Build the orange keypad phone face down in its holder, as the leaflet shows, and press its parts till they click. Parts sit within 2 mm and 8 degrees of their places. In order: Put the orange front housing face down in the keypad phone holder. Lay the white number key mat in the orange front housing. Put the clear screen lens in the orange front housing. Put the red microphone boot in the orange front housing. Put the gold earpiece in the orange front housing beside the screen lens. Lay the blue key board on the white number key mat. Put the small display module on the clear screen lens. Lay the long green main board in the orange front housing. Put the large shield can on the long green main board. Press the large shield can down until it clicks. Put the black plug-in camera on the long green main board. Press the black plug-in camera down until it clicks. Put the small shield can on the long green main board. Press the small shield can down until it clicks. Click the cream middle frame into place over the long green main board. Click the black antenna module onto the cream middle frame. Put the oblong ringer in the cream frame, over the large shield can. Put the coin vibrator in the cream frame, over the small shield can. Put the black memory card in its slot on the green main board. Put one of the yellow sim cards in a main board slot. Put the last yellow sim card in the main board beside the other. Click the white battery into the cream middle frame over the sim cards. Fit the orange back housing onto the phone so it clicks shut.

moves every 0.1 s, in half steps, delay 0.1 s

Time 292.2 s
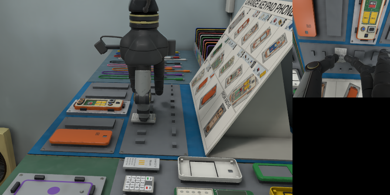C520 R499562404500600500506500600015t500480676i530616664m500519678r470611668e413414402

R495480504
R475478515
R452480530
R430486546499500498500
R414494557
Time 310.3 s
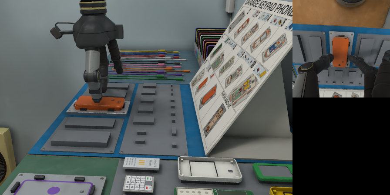C520 R471557423503600499507501600048t500464676i530625657m500535678r470624657e404392414

Rt500488500m500512500
Rt500488500m500512500
Rt500488500m500512500
Rt500487500m500511500
Rt500487500m500511500
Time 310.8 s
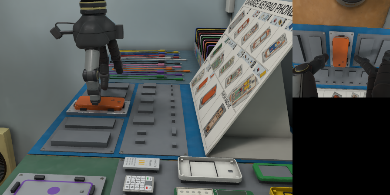C520 R471557423503600499507501600082t500447676i530625657m500552678r470624657e404392414

R504496484t500487500m500511500
R509490466498500501500t500488500m500512500
R516484446496502501500t500488500m500512500
R523482433494502502500t500487500m500512500
R523482425495500504500t500488500m500511500
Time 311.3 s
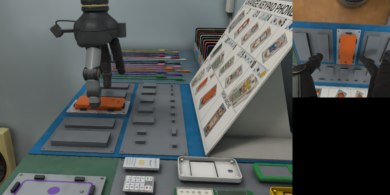C520 R474554414502600497507503600122t500427676i530625657m500572679r470624657e403393411

R523482425495500504500t500489500m500511499
R518484439494500502500t500488500m500511500
R516488458496500501500t500491501m500511500
R508494477t500491500m500508500
R506496484498500501500
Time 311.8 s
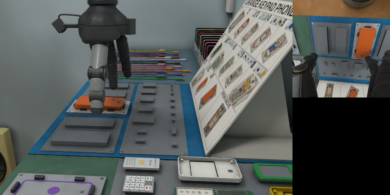C520 R479551400500600494507506600152t500412677i530625657m500589678r470624657e402395406

R502498491
hold
R499500498
hold
hold
